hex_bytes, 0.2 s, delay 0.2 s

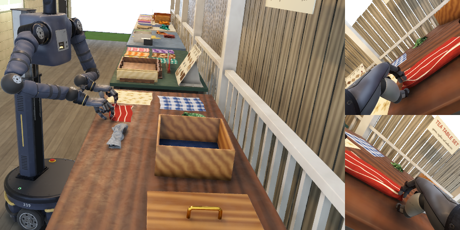R -294 662 1794, 51 86 3, 86 -51 6, 22, tips 15 29 124, 24 66 125, 6 66 125, -10 41 66, -22 39 60. L -310 661 2029, 50 86 4, -86 50 -6, 23, tips 15 -28 124, 24 -66 125, 6 -66 125, -10 -41 66, -22 -39 60. Base. Camera 686, 3 33 94, 100 -8 0

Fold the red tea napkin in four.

8097CA7A083E80C807C038008008008008008008008008008008008008008008008068417B07C68167F4C3C800800800800800800800800800800800800800800800800800800
